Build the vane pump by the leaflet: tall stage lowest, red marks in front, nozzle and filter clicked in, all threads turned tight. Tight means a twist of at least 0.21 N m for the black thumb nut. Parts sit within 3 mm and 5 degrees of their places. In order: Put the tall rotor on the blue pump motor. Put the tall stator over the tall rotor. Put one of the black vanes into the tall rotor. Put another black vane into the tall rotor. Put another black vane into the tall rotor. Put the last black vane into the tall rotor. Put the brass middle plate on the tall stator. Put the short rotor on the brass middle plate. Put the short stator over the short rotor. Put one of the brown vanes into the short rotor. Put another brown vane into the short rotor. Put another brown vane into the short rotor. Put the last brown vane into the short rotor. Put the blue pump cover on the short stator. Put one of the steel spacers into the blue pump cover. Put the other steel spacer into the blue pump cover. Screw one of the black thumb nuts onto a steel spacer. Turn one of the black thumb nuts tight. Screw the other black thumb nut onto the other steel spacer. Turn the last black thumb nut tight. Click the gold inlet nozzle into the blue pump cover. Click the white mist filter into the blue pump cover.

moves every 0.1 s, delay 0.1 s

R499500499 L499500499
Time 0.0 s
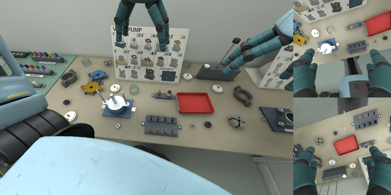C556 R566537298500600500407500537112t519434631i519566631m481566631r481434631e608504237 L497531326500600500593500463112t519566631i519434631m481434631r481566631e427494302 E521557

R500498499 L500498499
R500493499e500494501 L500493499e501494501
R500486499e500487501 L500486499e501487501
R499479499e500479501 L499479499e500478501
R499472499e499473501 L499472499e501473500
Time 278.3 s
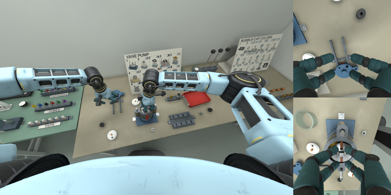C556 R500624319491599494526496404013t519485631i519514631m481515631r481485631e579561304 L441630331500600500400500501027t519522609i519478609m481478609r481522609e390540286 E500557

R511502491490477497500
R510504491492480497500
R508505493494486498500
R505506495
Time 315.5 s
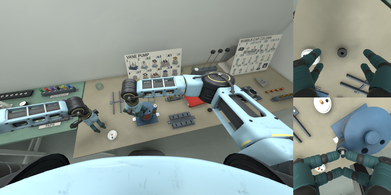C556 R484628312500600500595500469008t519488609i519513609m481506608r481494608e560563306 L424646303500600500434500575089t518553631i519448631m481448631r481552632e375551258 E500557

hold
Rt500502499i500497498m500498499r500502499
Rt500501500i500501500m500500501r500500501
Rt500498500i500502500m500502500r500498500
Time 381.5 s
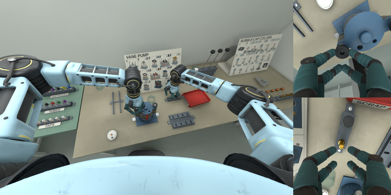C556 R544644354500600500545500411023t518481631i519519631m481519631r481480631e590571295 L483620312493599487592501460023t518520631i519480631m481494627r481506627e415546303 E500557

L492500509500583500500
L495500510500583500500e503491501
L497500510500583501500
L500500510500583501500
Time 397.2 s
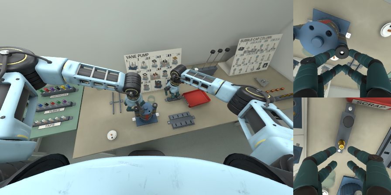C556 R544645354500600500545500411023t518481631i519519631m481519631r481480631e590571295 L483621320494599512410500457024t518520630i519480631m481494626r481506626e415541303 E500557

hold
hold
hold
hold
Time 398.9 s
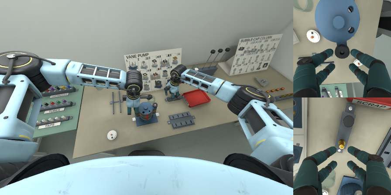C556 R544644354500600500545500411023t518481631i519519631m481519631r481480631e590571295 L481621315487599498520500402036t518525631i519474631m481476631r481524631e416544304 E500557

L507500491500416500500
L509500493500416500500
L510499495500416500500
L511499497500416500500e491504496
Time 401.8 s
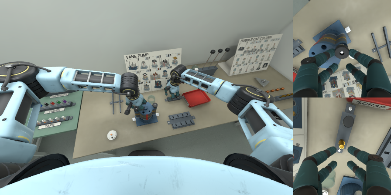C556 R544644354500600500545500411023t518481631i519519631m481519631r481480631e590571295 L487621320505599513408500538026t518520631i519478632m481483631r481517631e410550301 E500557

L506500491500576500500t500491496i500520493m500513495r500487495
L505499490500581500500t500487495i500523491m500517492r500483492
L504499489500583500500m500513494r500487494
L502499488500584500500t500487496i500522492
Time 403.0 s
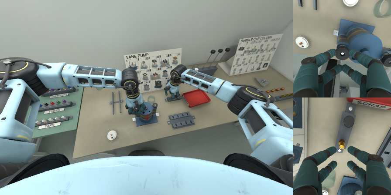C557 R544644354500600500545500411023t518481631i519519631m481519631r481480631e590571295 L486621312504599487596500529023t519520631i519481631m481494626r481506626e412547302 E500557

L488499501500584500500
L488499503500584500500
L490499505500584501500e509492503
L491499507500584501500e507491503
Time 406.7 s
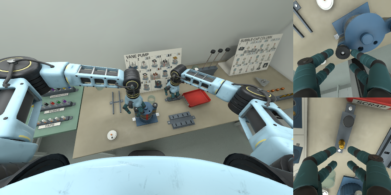C556 R544644354500600500545500411023t518481631i519519631m481519631r481480631e590570295 L484621312498599487598500483035t518525631i519474631m481475631r481525631e414547303 E500557

L510499502500416500500
L510500504500416500500
L508500507500416500500
L507500508500416499500
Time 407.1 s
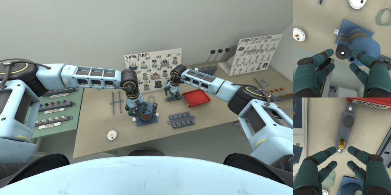C556 R544645354500600500545500411023t518481631i519519631m481519631r481480631e590570296 L488621313508599490577500564035t518525631i519474631m481475631r481525631e411548302 E500557

L504499510500416499500e494500497
L502499510500416499500
L499499510500416500500
L497500510500416500500
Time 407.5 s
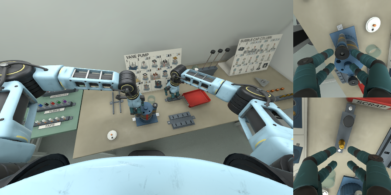C556 R544645354500600500545500411023t518481631i519519631m481519631r481480631e590570296 L489621316514599500500500600035t518525631i519474631m481475631r481525631e409549301 E500557

L495500509500416500500
L493499508500418499500e505502502
L493499506501427499500e504502502
L493499504501439500500
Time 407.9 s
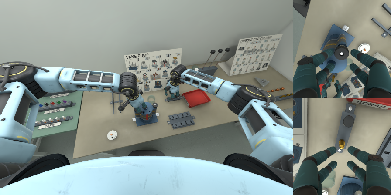C556 R544644354500600500545500411023t518481631i519519631m481519631r481480631e590570296 L488621319509599510424500565035t518525631i519474631m481475631r481525631e409550301 E500557

L495499502501459500500
hold
hold
hold
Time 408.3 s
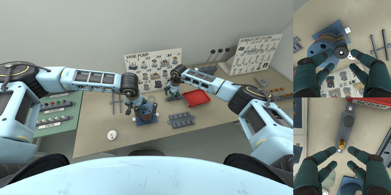C556 R544644354500600500545500411023t518481631i519519631m481519631r481480631e590570296 L486621320503599514404500527035t518525631i519474631m481475631r481525631e410550301 E500557

hold
hold
L500500499500503500500t500495500i500506500m500505500r500494500
L501500499500508500500t500490500i500511500r500490500
L502500498500519500500i500505500m500505500r500495500
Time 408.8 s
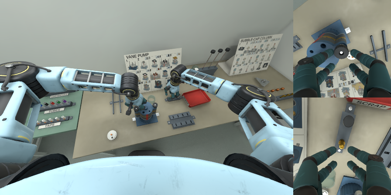C556 R544644354500600500545500411023t518481631i519519631m481519631r481480631e590570296 L486621320503599514404500526031t518523631i519476631m481477631r481523631e410550301 E500557

L504500497500532500500t500496501i500500499m500505500r500495500
L505500495500549500500t500502500i500499499m500505500r500497500
L507500493500563500500t500499500i500503499m500502500r500499500e498496499
L507500491500572500500t500494498i500511498m500506498r500493498e497493499
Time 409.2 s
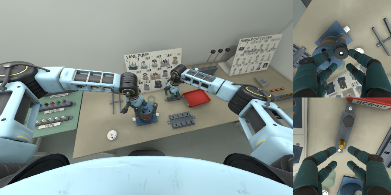C556 R544644354500600500545500411023t518481631i519519631m481519631r481480631e590570296 L488621320508599511418500557028t518520632i519476631m481482631r481517631e410550301 E500557

L506499490500577500500t500488496i500518495m500513495r500487495
L504499489500579500500t500484494i500522492m500517492r500482492
L502499488500580500500m500514494
L499499487500580500500t500484494i500521492r500491496
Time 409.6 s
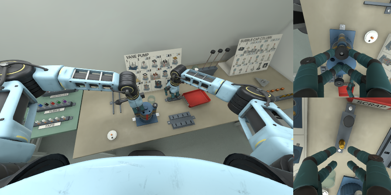C557 R544645354500600500545500411023t518481631i519519631m481519631r481480631e590570295 L489621317513599502483500598024t518519631i519479631m481493627r481506627e409548300 E500557

L497499487500580500500t500485495r500493497
L494499488500580500500
L492499489500581500500
L491499491499581500500
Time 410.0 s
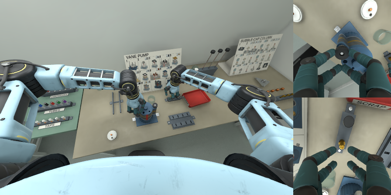C557 R544645354500600500545500411023t518481631i519519631m481519631r481480631e590570295 L488621313511599492561500579023t518519631i519480631m481493627r481505627e410548301 E500557

L489499493499580500500e510495505
L488499495499580500500
L487499497500580500500
L487499499500580500500
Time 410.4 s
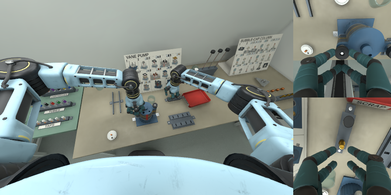C557 R544645354500600500545500411023t518481631i519519631m481519631r481480631e590570295 L486621312501599486600500508023t519519631i519480631m481493627r481505627e412548302 E500557

L487499502500580500500
L489499504500580501500
L490499506501580501500
L491499508501580501500
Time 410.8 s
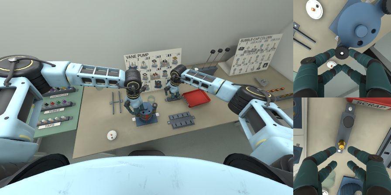C557 R544644354500600500545500411023t518481631i519519631m481519631r481480631e590570295 L482621313491599490573499431023t519519631i519480631m481493627r481505627e414546303 E500557

L493499509500580500500e503491501
L496499510500580501500e502490501
L498499510500580500500e501490500
L500499510501580500500
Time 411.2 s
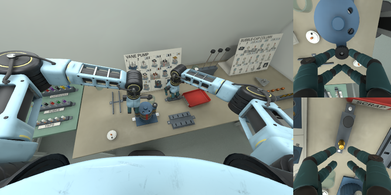C557 R544644354500600500545500411023t518481631i519519631m481519631r481480631e590570295 L481621316487599500499500400023t519519631i519480631m481493627r481505627e416544304 E500557

L502499510501579500500
L503499508501571500500
L504499506501560501500
L503499504501541501500
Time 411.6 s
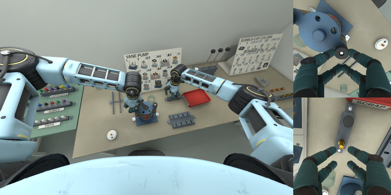C556 R544644354500600500545500411023t518481631i519519631m481519631r481480631e590570296 L482620319491599510428500431023t519518631i519479631m481493627r481505627e415541304 E500557

hold
hold
Li501522491
hold
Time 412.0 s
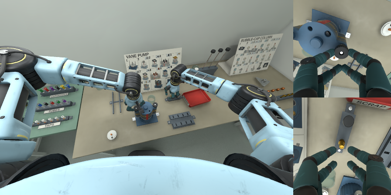C556 R544644354500600500545500411023t518481631i519519631m481519631r481480631e590570296 L483620320493599512412500452023t519518631i519479631m481493627r481505627e415541303 E500557

hold
L499499499500498500500t499489496i501517494m500505498r500495497
L498499499500493500500t500496499i500506498m500502499r500498499
L497499498500481500500t500501500i500499500m500499500r500501500
L496499497500468499500t500503500i500497500m500497500r500503500
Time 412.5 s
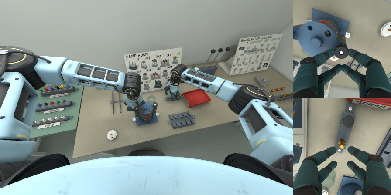C556 R544644354500600500545500411023t518481631i519519631m481519631r481480631e590570296 L483620320492599512414500449025t519519631i519478631m481493627r481506627e415541303 E500557

L495499494500451499500t500505500i500495500m500495500r500505500
L495500492500438499500t500508499i500493499m500488502r500514502e505504502
L495500489500429500500i500497499m500486503r500515503
L497500488500424500500t499502500i500501500m500488503r500513503
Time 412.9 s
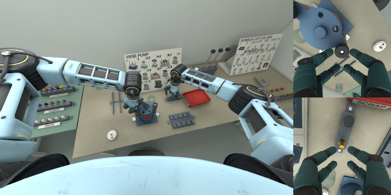C557 R544644354500600500545500411023t518481631i519519631m481519631r481480631e590570296 L481620318489599507448500414037t519525631i519473631m481486628r481513628e416542303 E500557

L498500488500422501500m500492502r500509502
L500499488500422500500m500495501
L502500488500422500500t500499500i500501500m500497501r500503501
L504499489500423500500
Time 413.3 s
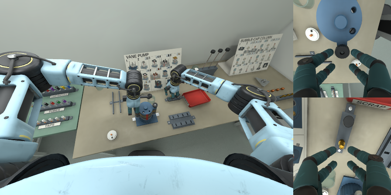C556 R544644354500600500545500411023t518481631i519519631m481519631r481480631e590570296 L481621315487599496526500403035t518526631i519474631m481476630r481524630e416544304 E500557

L506500491500430500500e498505499
L505500493500441500500
L504499496500460500500
hold
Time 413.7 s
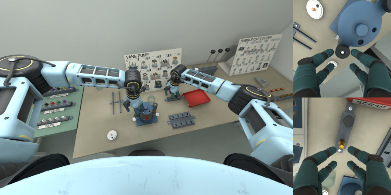C556 R544644354500600500545500411023t518481631i519519631m481519631r481480631e590570296 L483621312492599489583500444035t519526631i519475631m481475631r481525631e415546303 E500557

hold
hold
hold
hold
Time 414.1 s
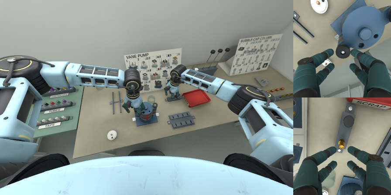C556 R544644354500600500545500411023t518481631i519519631m481519631r481480631e590570296 L483621312494599488589500455035t519526631i519475631m481475631r481525631e414547303 E500557

Lt500494500i500506500m500506500r500494500
Lt500488500i500512500m500512500r500488500
Lt500488500i500512500m500512500r500488500
Lt500497499i500504499m500504499r500496499
Lt500485492i500523488m500519490r500481490
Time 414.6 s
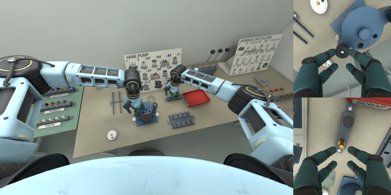C556 R544644354500600500545500411023t518481631i519519631m481519631r481480631e590570296 L483621312494599488589500455025t519521633i519480632m481484631r481516631e414547303 E500557

Lt500473484i500540473m500534476r500466476
L499500499500502500500t500466480i500546465m500539469r500461469
L498499500500510500500t500467481i500544467m500529476r500471476
L497499501500520500500t500465480i500546465m500531475r500469475
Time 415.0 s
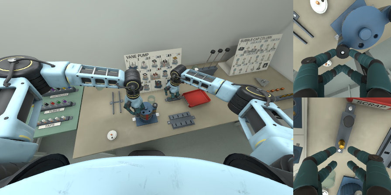C557 R544644354500600500545500411023t518481631i519519631m481519631r481480631e590570295 L483621312494599487589500454022t519520630i519482630m481495625r481505625e414547303 E500557

L496499502500529500500
L496499502500533500500
L496499503501535500500
L496499503500534500500
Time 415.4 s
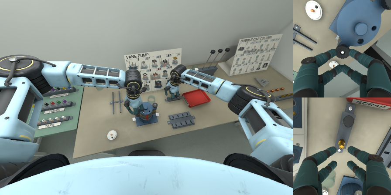C556 R544644354500600500545500411023t518481631i519519631m481519631r481480631e590570296 L482621313490599490573500432022t519520630i519482630m481495625r481505625e415546303 E500557

L497499502500526500500
L498499501500516500500
hold
hold
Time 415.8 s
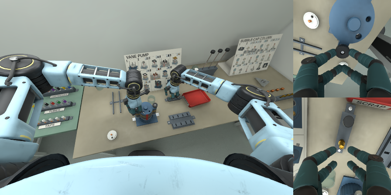C556 R544644354500600500545500411023t518481631i519519631m481519631r481480631e590570296 L481621314488599492553500415022t520520630i519482631m481495625r481505625e415546304 E500557

hold
hold
L499499501500513500500
L498499502500525500500
L498499504500535500500
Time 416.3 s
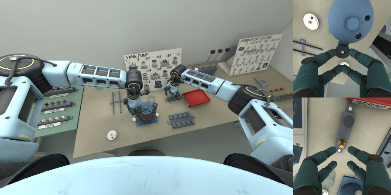C556 R544644354500600500545500411023t518481631i519519631m481519631r481480631e590570296 L481621314487599493549500413022t520520630i519482631m481495625r481505625e416546304 E500557

L498499504500537500500
L500499504500529499500
Lt499467482i501546464
hold
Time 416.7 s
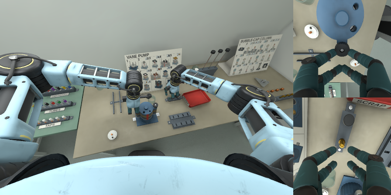C556 R544644354500600500545500411023t518481631i519519631m481519631r481480631e591570296 L480621315485599497517500401018t518517629i519483630m481495625r481505625e417545304 E500557

hold
hold
hold
Lt501476488i500536477m500524483r500476483
Lt501491497i500514494m500509495r500491495
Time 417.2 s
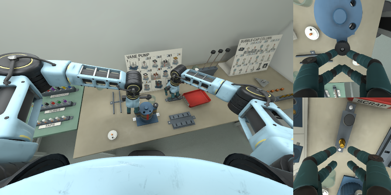C556 R544644354500600500545500411023t518481631i519519631m481519631r481480631e591570296 L480621315486599498513500401016t517516629i519484630m481495625r481505625e417545304 E500557

Lt500501500i500499500m500499500r500501500
Lt500503500i500497500m500497500r500503500
Lt500504500i500496500m500496500r500504500
Lt501509501i500492500m500486503r500515503
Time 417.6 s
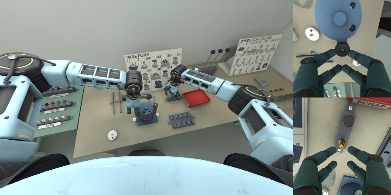C556 R544644354500600500545500411023t518481631i519519631m481519631r481480631e591570296 L480621315486599498512500401025t517520630i519479631m481493626r481507626e416545304 E500557

Lt501510501i500491500m500483504r500517504
Lt502510501i500493500m500484504r500516504
Lt501502501i500497500m500489503r500510503
Lr500506502
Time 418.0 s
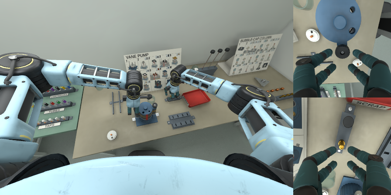C556 R544644354500600500545500411023t518481631i519519631m481519631r481480631e590570295 L481621315486599498512500401043t518531631i519472631m481477630r481523630e416545304 E500557

Lt500497500m500496501
hold
hold
R500499499500497500500 L500490499t500510500i500491500m500489500r500511500
R500499498500495500500 L497482500t500510500
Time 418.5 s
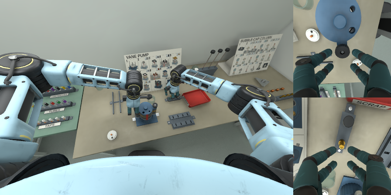C556 R544644354500600500545500411023t518481631i519519631m481519631r481480631e590570295 L481621315486599498512500401041t518528631i519471631m481472631r481527631e416545304 E500557

R501499498500490500500 L486477507501500499500
R501500497500487500500 L472479516501500498500
R502500497501485500500 L456489526501500496500i500498500e460491479
R501500497501484500500 L445499533501500494500
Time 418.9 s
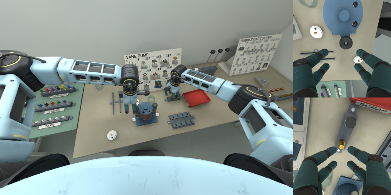C556 R544645353500600500554500416023t518481631i519519631m481519631r481480631e590570295 L476615318487599499512500401059t518538631i519463631m481462631r481537631e412543302 E500557

R501499497500486500500 L438508536501500493500
R501499497500488500500 L436514537501500493500
L436517537501500494500
L439518536501500495500
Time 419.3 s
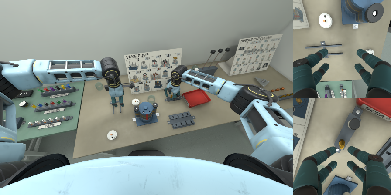C556 R545644353500600500565500424023t518481631i519519631m481519631r481480631e592570295 L459617329495600499512500401059t518538631i519463631m481462631r481538631e399542294 E500557

L448516531502500496500
L459513523
L474508514
L487504507501500499500
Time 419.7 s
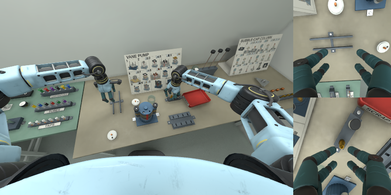C557 R545644353500600500567500426023t518481631i519519631m481519631r481480631e592570295 L444622339500600500512500401060t518538631i519463631m481462631r481538631e392545287 E500557

hold
L499500500500500500500
hold
hold
R500507500
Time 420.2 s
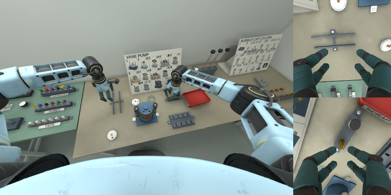C556 R545644353500600500567500426023t518481631i519519631m481519631r481480631e592570295 L441623340500600500512500401060t518538631i519463631m481462631r481538631e391546286 E500557

R500515500500500499500
R500522500
R500524500
R500518499
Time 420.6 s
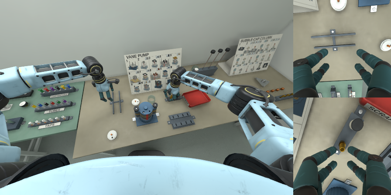C556 R545649353500600500567500426023t518481631i519519631m481519631r481480631e590571295 L441623340500600500512500401060t518538631i519463631m481462631r481538631e391546286 E500557

hold
hold
hold
hold
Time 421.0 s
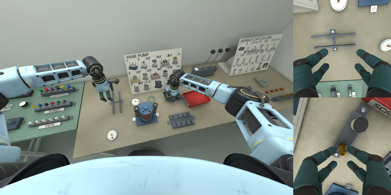C556 R545652353501600500567500426023t518481631i519519631m481519631r481480631e589573295 L441623340500600500512500401060t518538631i519463631m481462631r481538631e391546286 E500557

hold
Rt500505500i500495500m500496500r500505500
hold
Rt500505500i500495500m500496500
Rt500506500i500495500m500496500r500505500
Rt500505500i500495500m500496500r500505500
